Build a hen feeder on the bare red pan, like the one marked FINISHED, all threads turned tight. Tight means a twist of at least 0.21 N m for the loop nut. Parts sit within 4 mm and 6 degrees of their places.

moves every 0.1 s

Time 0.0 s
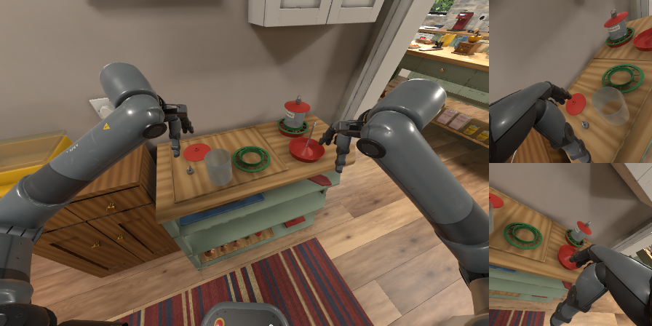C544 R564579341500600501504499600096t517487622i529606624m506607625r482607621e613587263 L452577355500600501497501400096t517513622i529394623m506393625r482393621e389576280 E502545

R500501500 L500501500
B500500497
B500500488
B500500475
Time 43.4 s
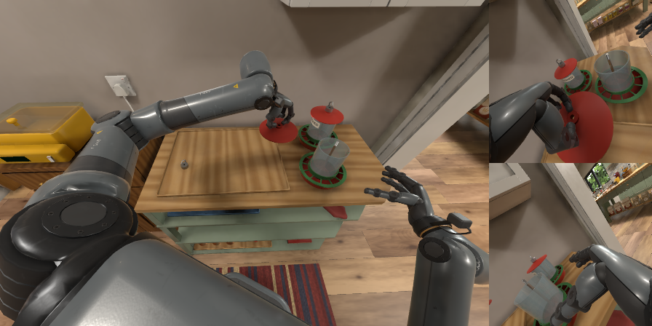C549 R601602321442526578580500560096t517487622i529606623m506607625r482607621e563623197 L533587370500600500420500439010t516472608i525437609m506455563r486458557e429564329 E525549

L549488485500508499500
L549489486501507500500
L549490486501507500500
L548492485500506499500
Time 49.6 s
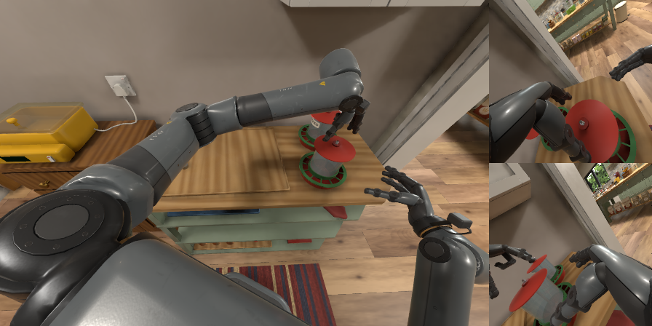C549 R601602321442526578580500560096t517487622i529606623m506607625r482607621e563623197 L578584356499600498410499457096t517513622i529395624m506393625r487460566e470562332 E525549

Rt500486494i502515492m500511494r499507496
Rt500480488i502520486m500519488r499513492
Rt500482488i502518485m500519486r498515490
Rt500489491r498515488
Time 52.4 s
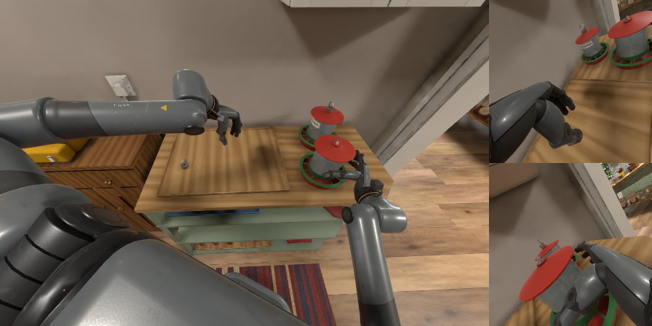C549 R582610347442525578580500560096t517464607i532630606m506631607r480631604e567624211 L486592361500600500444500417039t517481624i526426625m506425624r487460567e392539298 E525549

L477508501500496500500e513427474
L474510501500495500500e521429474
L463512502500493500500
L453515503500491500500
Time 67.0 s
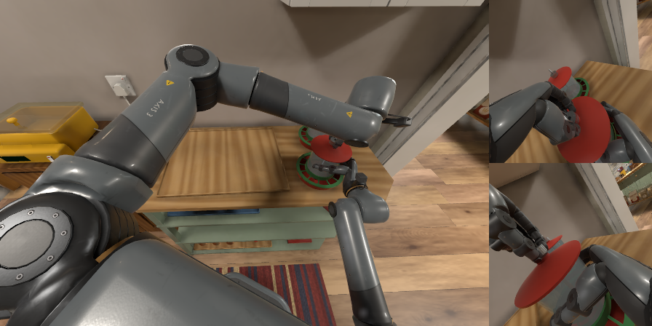C549 R576613354442525578580500560096t517486621i529607623m506601624r483600622e568623216 L576590353500600500462500408022t517472623i525433624m506433624r487460561e477534331 E525549

L499501500500554499500t501483495i499509498m500508498
L499501500500552499500t501484496i499508498m500507498r500499498
L500500500500550499500t501486496r500499498
L500500501500547499500t501487497i499508498m500507498
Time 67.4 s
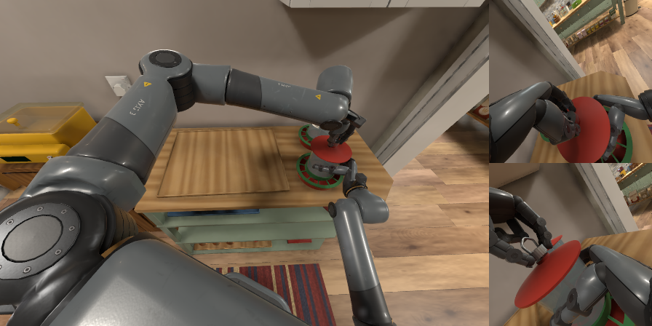C549 R577613354442525578580500560096t517486621i529607623m506601624r483600622e568623216 L576590353499600501409499459022t517472623i525433624m506433624r487459558e464536334 E525549

L500500501499545499500t501488497i499507498m500506498r500499499
L500500500499543499500r500499499
L501500500500544499500t500489497m500505498r500499499e518526500
L501500500500544499500t500491498i500505499
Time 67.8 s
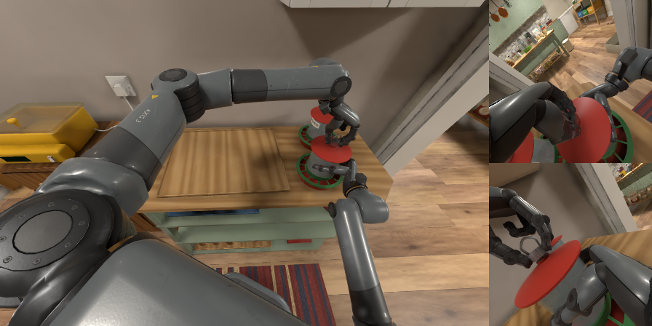C549 R577613354442525578580500560096t517486621i529607623m506601624r483600622e567623216 L575591353500600500403500522023t517473623i525433624m506433624r486458557e466544334 E525549

L500500500500540499500t500496499i500502499m500502499
Rt498513502i499482505m500494501r500495501 L500500500500534499500t500499500i500499500m500499500r500501501
L501500500500512500500t500501500i500498500
L501501500500486501500t500501500i500498500m500498500
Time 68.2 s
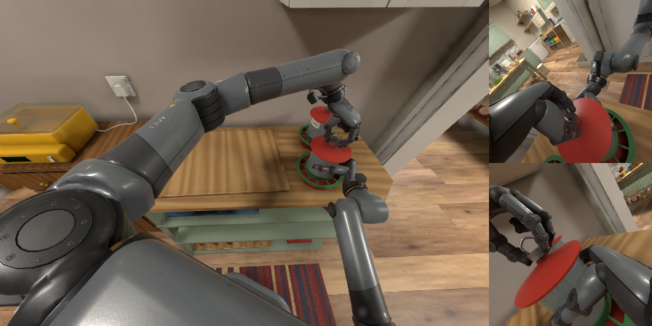C549 R576613354442525578580500560096t517486621i529607623m506601625r483600622e567623216 L575590353500600500414500551027t517476624i525432624m506432624r487459557e476549332 E525549

L500501500501467501500t500501499i500497500m500497500
L499502500500458501500t500502499i500497500m500496500
L500502499500455500500i500499500m500498500
L501502499500455500500t500502500i500499500m500499500r500500502
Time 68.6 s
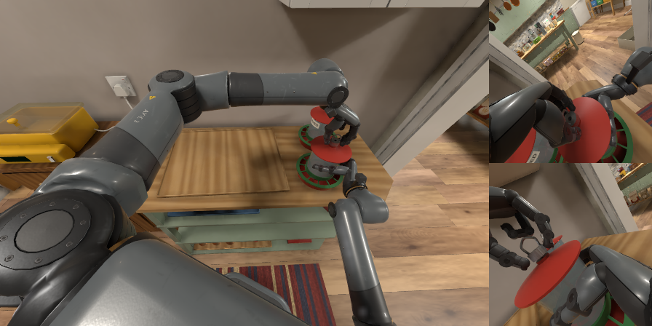C549 R577613354442525578580500560096t517486621i529607623m506601625r483600622e568623216 L576590353499600500400499500032t517477623i526429624m506429624r487459557e464545335 E525549

L501502499500455500500r500501505e492494500
Re501501501 L501502500500453500500r500501505
L501502501499450500500r500501506e515499498
L502500501500448500500
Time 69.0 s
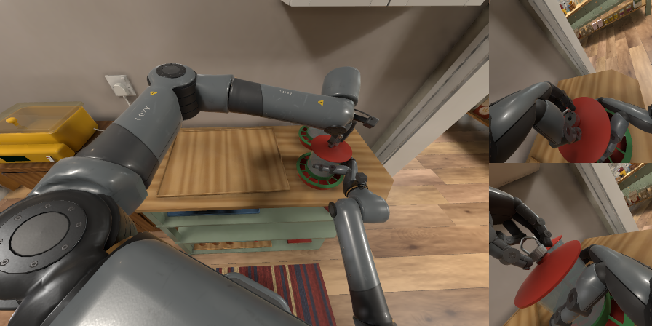C549 R577612354442525578580500560096t517486621i529607623m506601625r483600622e568623216 L576589353500600499430500429033t517478623i526428624m506428624r487460564e465542335 E525549

L501503501500447501500r500500503
L501501502500447501500
L501502501500446501500t500498500i500501500m500502500r500500501e545493485
L501502501500446501500t500496500i500503500m500504500e549492480
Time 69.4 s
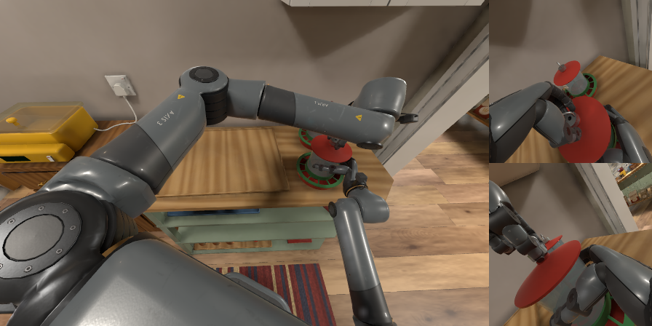C549 R576613354442526578580500560096t517486621i529607623m506601625r483600622e568624216 L576590353501600500501500400031t517477623i526429624m506430624r487460566e480543330 E525549

L501501501500448502500i500503500m500504500
Rt496513502i499481505 L500502500500455502500t500497500i500504500m500504500e544501474
L499502499500467501500t500502500i500503500e533492478
L499501500500493501500t501489498i500504499m500505498r500500499
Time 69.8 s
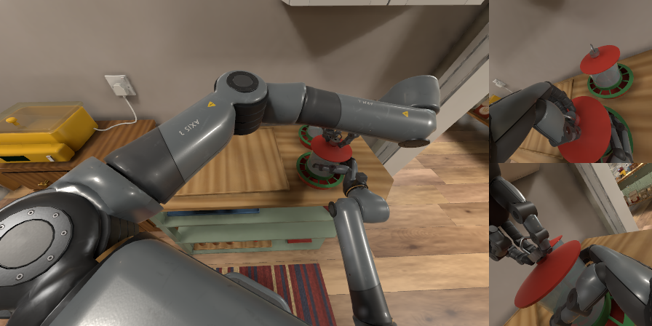C549 R576612354442525578580500560096t517486621i529607623m506601625r483600622e567623216 L576589353500600501554501416026t517476623i525433624m506433625r487460566e498541321 E525549

Ri499482505 L500500500499520500500t502477493i499509497m500510496r500500497
L499502500499539500500t503470489i499513496m500514494e465489521
L499502500500549500500t502474491i499512497m500513495r500500497e454494524
L499501500500553499500i499512497m500514495r500500497
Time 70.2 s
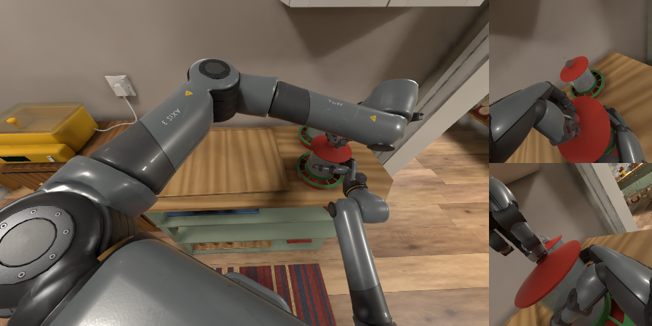C549 R576613354442525578580500560096t517485621i529607623m506601625r483600622e568623216 L576590353500600500497500400021t517472623i525434624m506434624r487460563e486538328 E525549

L499501500499553499500t502478493i499511497m500513495r500500497
L499501500499553499500t501481494i499509497m500511496r500500497
L499501500500553499500t501484495i499507498m500509497r500500497e462502509
L499501500500553499500t501486496i500506498m500508497
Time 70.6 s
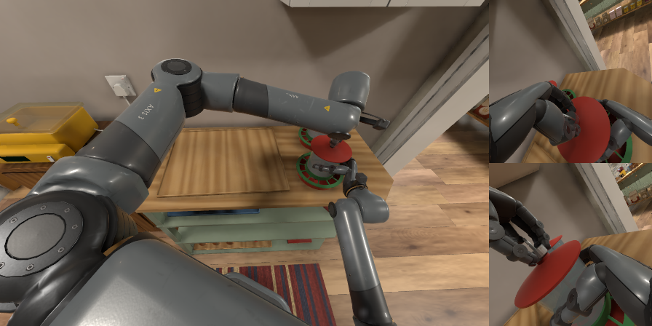C549 R576613354442525578580500560096t517485621i529607623m506601625r483600622e568623216 L576590353499600500428500431022t517472623i525434624m506433624r487460559e468540334 E525549

L499501500500552499500t500488497i500505499r500499498
L500501501499548499500m500508498
L500501501499546499500m500508497r500499499
L500501500500545499500r500499499
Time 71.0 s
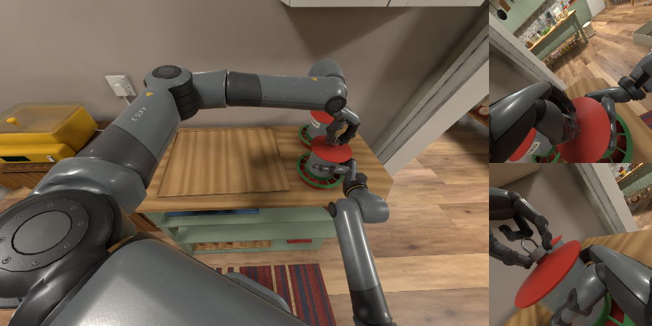C549 R576613354442525578580500560096t517485621i529607623m506601625r483600622e568623216 L575590353499600500400499495022t517473623i525434624m506434624r487459557e463543335 E525549

Rt497514502i499481505 L500501501500545499500
Ri499481505 L500500501500544499500t501492498i500503499m500505498
Ri499482505e499500500 L501500500500540499500t500498500i500501500m500501500e535504492
Ri499482505 L501500500500531500500t500501500i500499500m500499500r500501501
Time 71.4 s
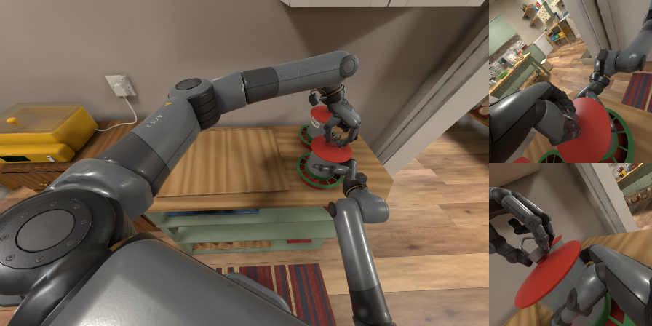C549 R577613354442525578580500560096t517486621i529607623m506601625r483600622e568623216 L575590353500600500415500553024t517474623i525434624m506433625r487458557e474548333 E525549

Ri499481505 L501500499500517500500t500501500i500498500m500498500
Ri499481505 L500502500t500501499i500497500m500497500
Ri499481505 Lt500501499i500497500m500497500
Ri499481505 Lm500497500
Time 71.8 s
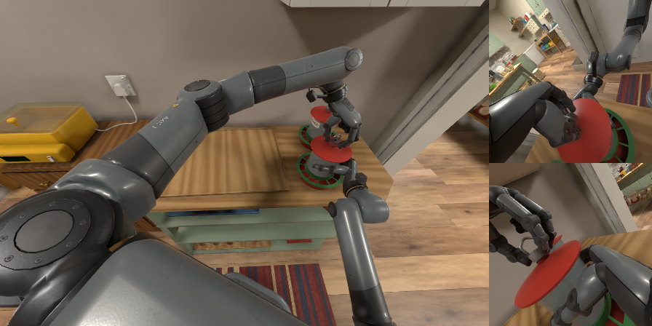C549 R577613354442525578580500560096t517486621i529607623m506601625r483600622e568623216 L575590353501600500420501560030t517477623i526431624m506430624r487459558e478548331 E525549

Ri499481505 Lt499501500
Ri499481505
Ri499481505 L500501502
Ri499481505 Li500499500m500499500r500500502
Ri499481505 L501502501r500501505
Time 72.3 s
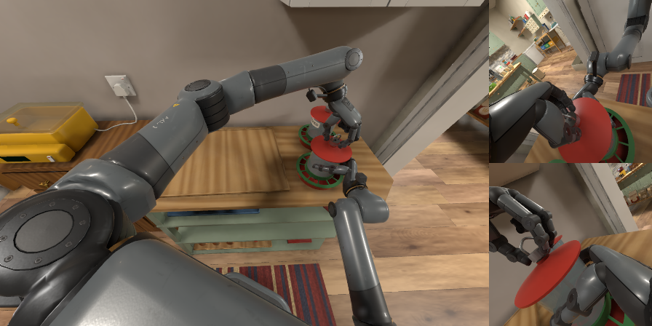C549 R576613354442525578580500560096t517486621i529607623m506601625r483600622e567623216 L575590353500600500420500560032t517478623i526430624m506429625r487459558e479548331 E525549

Ri499481505 Li500498500r500501506
Ri499481505 Lt500501500r500500506
Ri499481505
Ri499481505 L500501500500491500500t500501501
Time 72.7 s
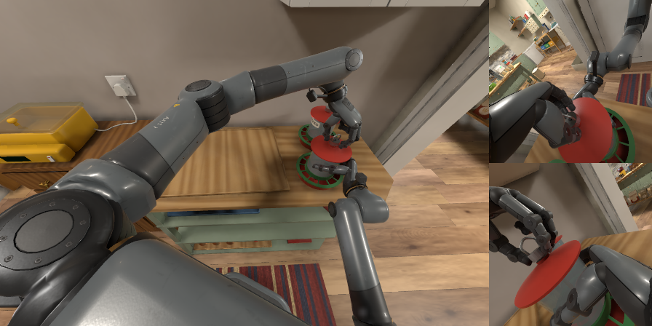C549 R576613354442525578580500560096t517486621i529607623m506601625r483600622e567623216 L576590353500600500420500560033t517478623i526428624m506428625r487460565e479548331 E525549

Ri499481505 L500501500500478501500r500500501
Ri499482505 L499502501500466501500
Ri499481505 L500502501500459500500e466485507
Ri499481505 L500501500500456500500
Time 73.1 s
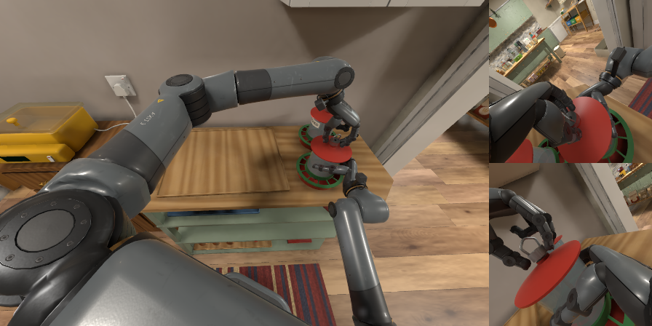C549 R577613354442525578580500560096t517486621i529607623m506601625r483600622e568623216 L576591353499600500402499519034t516479624i526428624m506428625r487460566e467546334 E525549

Ri499481505 L501501499500456500500
Ri499481505 L501502499500456500500e490492500
Ri499481505e501500500 L501502500499454500500
Ri499481505 L501502501499451500500e511500499
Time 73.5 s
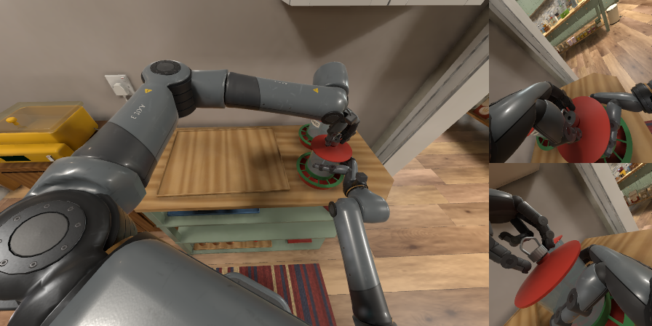C549 R576612354442525578580500560096t517486621i529607623m506601625r483600622e568623216 L576590353499600500411499455034t516479624i526428624m506428625r487460566e463540335 E525549

Ri499481505 L502501501500448500500
Ri499481505 L502503500501447501500
Ri499481505 L501501501501447501500e539495490
Ri499481505 L501501502500447501500t500497500i500501501m500502500
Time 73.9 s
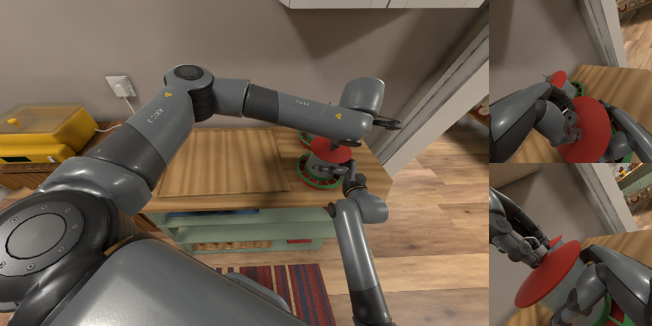C549 R576613354442525578580500560096t517486621i529607623m506601625r483600622e568623216 L576591353500600500458500409034t516479624i526428624m506428625r487460566e475542332 E525549

Ri499481505 L501501502500447501500t500494500i500504501m500505500e548498481
Ri499481505 L501501501500448501500t500494500m500505500
Ri500481505 L500501500500455501500t500498500i500502500m500501500
Ri500481505 L500502500500465501500t501493498i500503499m500501499e534497478
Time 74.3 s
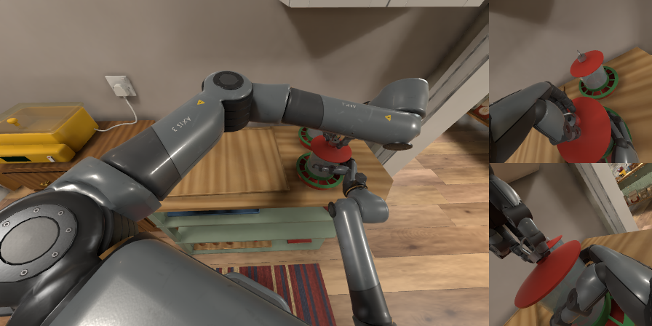C549 R576613354442525578580500560096t517486621i529607623m506601625r483600622e567623216 L576590354501600500539500408027t516475624i525431625m506432625r487460566e493543324 E525549

Ri500481505 L500502500500490501500t502488496i500505498m500503498r500500497e511487491
Ri500481505 L500501500500517501500t502485496i500507498m500506498
Ri500481505 L498501501499537500500t502483495i499507498m500509497r500500497
Ri500481505 L498501501499548500500t501481494i499508498m500510497r500500497
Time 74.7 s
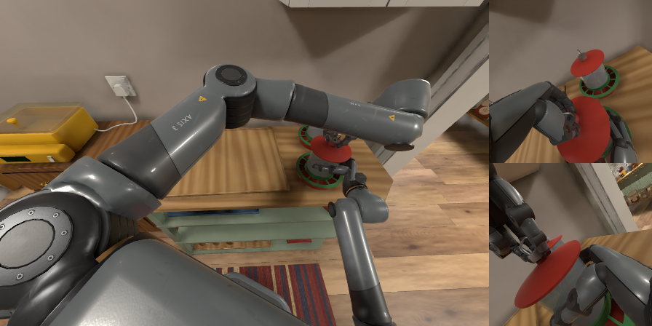C549 R576613354442525578580500560096t517486621i529607623m506601625r483600622e567623216 L576591353500600500526500403021t518472623i525435624m506433624r487460563e490539325 E525549

Ri500481505 L498501500500552499500m500508497r500500497
Ri500481505 L499501500500553499500t500482494i500506498r500500497
Ri500481505 L499501501500554499500t500484495m500507497r500500497
Ri500481505 L499500501500554499500t499485496i500505499e462500509
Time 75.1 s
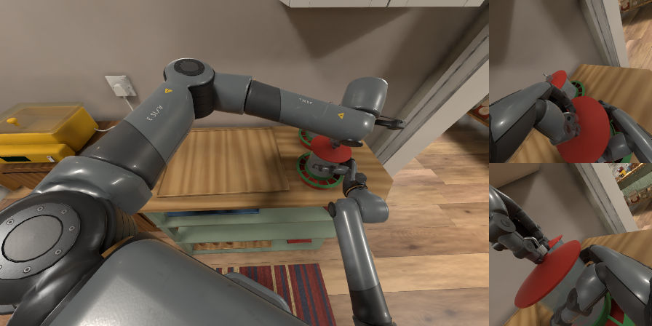C549 R576613354442525578580500560096t517486621i529607623m506601625r483600622e568623216 L576591353500600500451500413021t518471623i525435624m506433624r487460559e471540333 E525549

Ri500481505 L499500501500552499500m500506498r500499498
Ri500481505m501494501 L499500501500551499500
Ri500481505m501494501 L499500502500549499500t499486496r500499499
Ri500481505 L500500502500546499500t499488497i500505499r500499499
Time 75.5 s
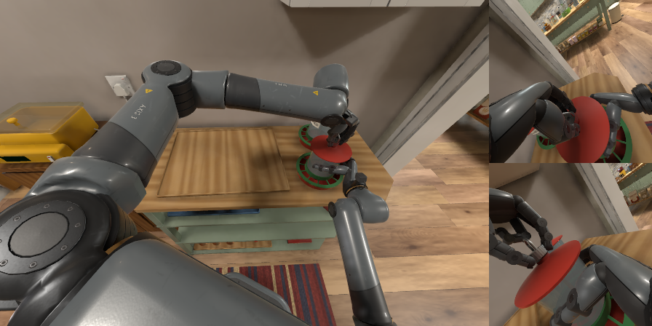C549 R576613354442525578580500560096t517486621i529607623m506602625r483600622e568623216 L576591353499600500408499462021t517471623i525434624m506432624r487459558e462541335 E525549

Ri500481505m501493500 L500500502500545499500i500504499m500506498r500499499
Ri500481505m501493500 L501500502499545499500t499489497r500499499
Ri500481505m501494500 L501500502499545499500t499492498i500503499m500504499
Ri500481505 L501500501500540499500t500498500i500501500m500501500
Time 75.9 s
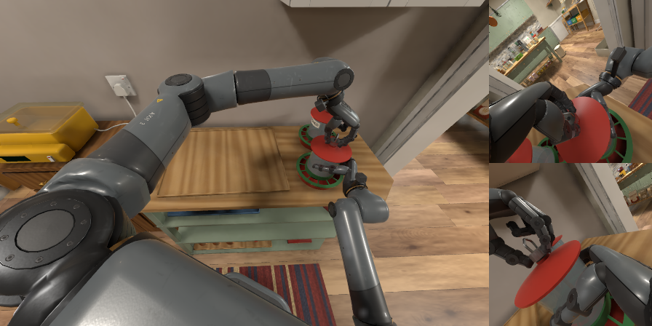C549 R577613354442525578580500560096t517486621i529607623m506601625r483600622e568623216 L575591353499600500403499526022t517472623i525434624m506432624r486457556e470547334 E525549

Ri500481505m501494501 L501500500500529499500t500501500i500499500m500499500r500501501
Ri500481505m501494501 L501500500500504499500t500501500i500499500m500499500e504496500
Ri500481505 L501500501500480500500t499501500i500498500m500498500e480490505
Ri500481505m501494500 L500501501500465500500t499501500i500497500m500497500
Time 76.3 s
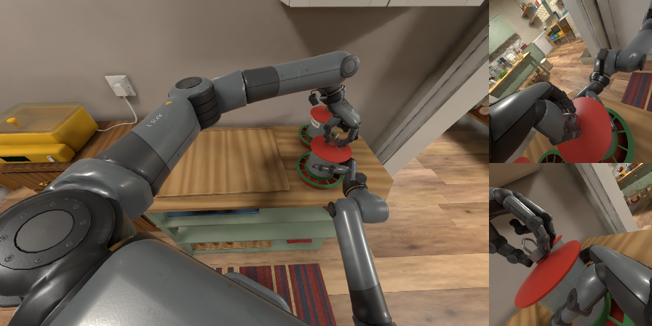C549 R576613354442525578580500560096t517486621i529607623m506601625r483600622e567623216 L575590353499600501410499543026t517474624i525433624m506431624r487458557e472547333 E525549

Ri500481505m501494500 L501502500499458500500t500502500i500497500
Ri500481505m501494500 L501501499499455500500i500497500m500499500
Ri500481505 L501501499500456500500t500502500
Ri500481505m501494501 L501502499500455500500i500499500r500500502e494495500
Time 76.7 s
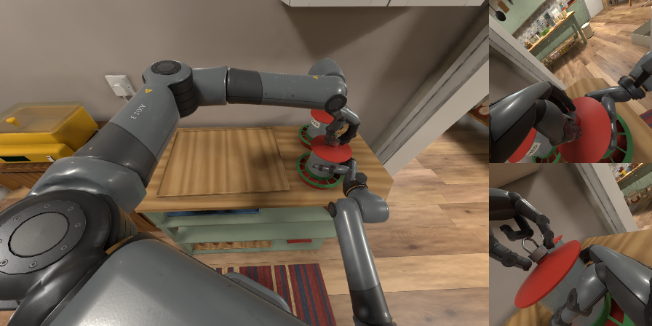C549 R576613354442525578580500560096t517486621i529607623m506601625r483600622e568623216 L576590353499600501402499480031t517476624i526429624m506429624r487458557e463540335 E525549

Ri500481505m501494501 L501502500499452500500t500502500r500501505
Ri500481505m501494501 L501502501500450500500m500499500r500501505
Ri500481505m501494500 L502501501500448501500i500499500r500501505
Ri500481505m501494500 L502501501500447501500r500500504
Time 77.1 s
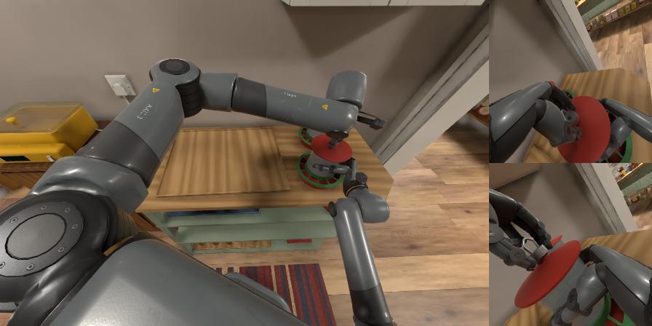C549 R577612354442525578580500560096t517486621i529607623m506601625r483600622e568623216 L576590353500600499440500420033t517478624i526429624m506428624r487460563e469540334 E525549

Ri500481505m501494500 L501501501500447501500r500500503
Ri500481505 L501501501501447501500t500495500i500504500m500504500r500500502e546497484
Ri500481505m501494501 L501502501500447501500
Ri500481505m501494501 L500501501500450501500t500495500i500504500m500504500r500500501
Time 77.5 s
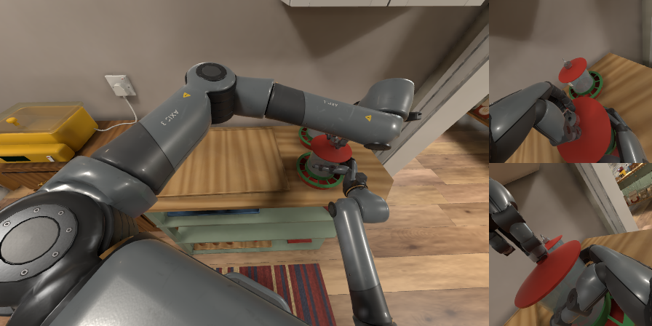C549 R576613354442525578580500560096t517486621i529607623m506601625r483600622e568623216 L576590354501600500513500401028t517475624i526431624m506431624r487460566e487540328 E525549

Ri500481505m501494501 L499502500500458502500t500499499i500499500m500499500
Ri500481505m501494500 L500501500500475501500t501491498i500503499m500503499r500500499e526493483
Ri500481505m501494500 L500502500500501501500t502481494i499508498m500508497r500500497e499485498
Ri500481505m501494500 L499501500500525500500t503473491i499513497m500513496e478484513
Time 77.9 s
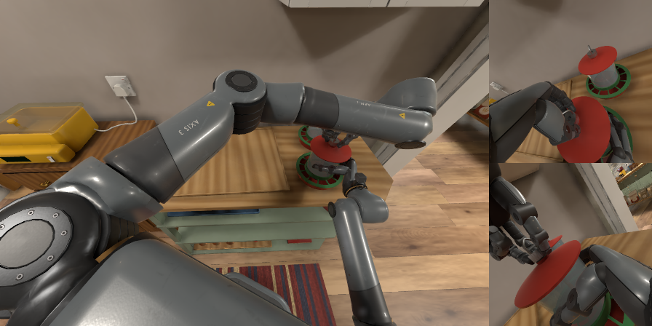C549 R576613354442525578580500560096t517486621i529607623m506601625r483600622e567623216 L576591354500600501546501411023t517472623i525433624m506432624r487460565e496540322 E525549

Ri500481505 L499501500499542500500m500512495r500500497
Ri500481505m501494501 L499501500499550500500t502476492m500512496r500500497
Ri500481505m501494501 L499501500500553499500t501478493i499510497m500511496r500500497
Ri500481505m501494501 L499501500500554499500t501481494i499509498m500510497r500500497
